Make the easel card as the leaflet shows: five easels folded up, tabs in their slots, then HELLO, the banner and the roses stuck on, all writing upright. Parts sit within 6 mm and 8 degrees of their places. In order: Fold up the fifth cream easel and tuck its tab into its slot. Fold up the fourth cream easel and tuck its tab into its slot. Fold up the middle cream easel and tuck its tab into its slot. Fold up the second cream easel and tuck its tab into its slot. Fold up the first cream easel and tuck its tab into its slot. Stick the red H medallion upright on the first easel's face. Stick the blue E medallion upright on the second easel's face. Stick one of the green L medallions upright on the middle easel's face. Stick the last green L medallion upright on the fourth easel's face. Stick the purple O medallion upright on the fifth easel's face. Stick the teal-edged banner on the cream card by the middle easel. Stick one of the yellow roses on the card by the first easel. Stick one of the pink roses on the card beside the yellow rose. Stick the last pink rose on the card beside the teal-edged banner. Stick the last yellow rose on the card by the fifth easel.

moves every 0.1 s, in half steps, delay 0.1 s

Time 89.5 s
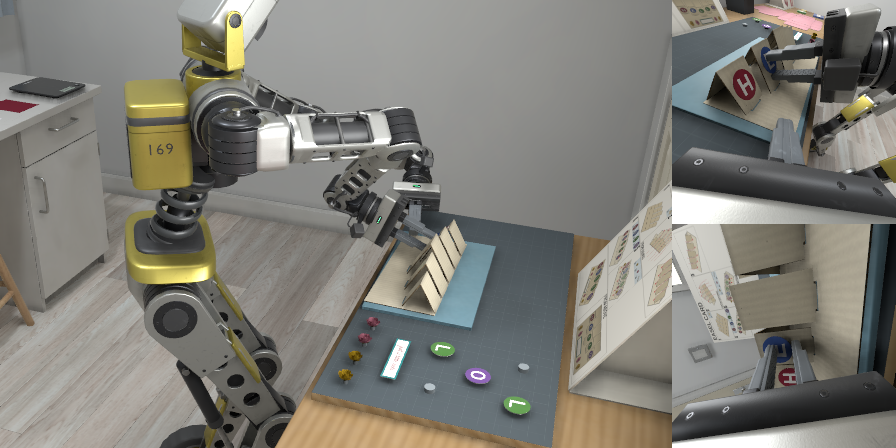C527 R552694614588537469464593507022e527624584 L545701639490544411401502512000e482659697

R506508500505500513500
R506510500505500515500
R506510500506500514500
R506510500504500510500
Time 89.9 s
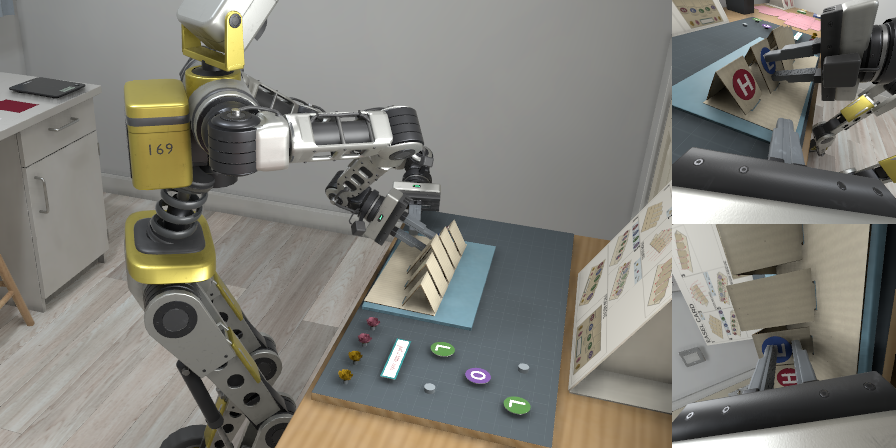C527 R552694614585543470458590509023e528622582 L545701639490544411401502512000e482659697

hold
R504506498
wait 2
R503504500
R497500500
R477484503500500508500
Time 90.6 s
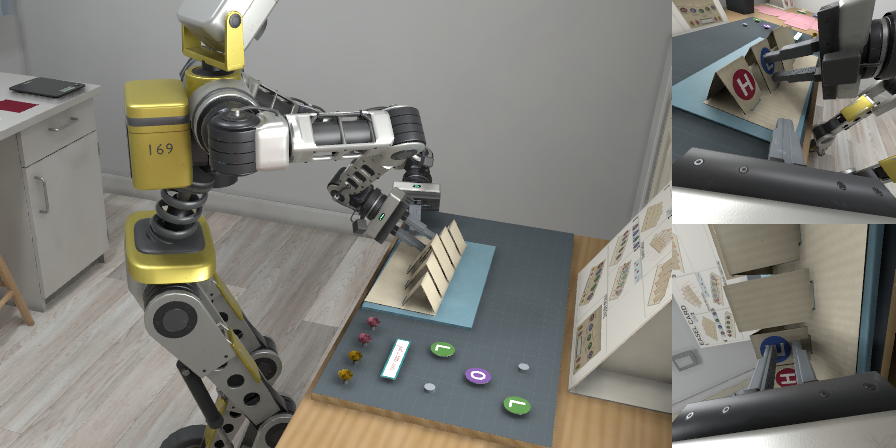C527 R552695614584547471455588511023e528622581 L545701639490544411401502512000e482659697

R459466502502500513533 L496530504
R454460476502502521500 L494520503
R456466442501504528500 L494510500509498503500
R467478413498508531500 L491494486509494503500
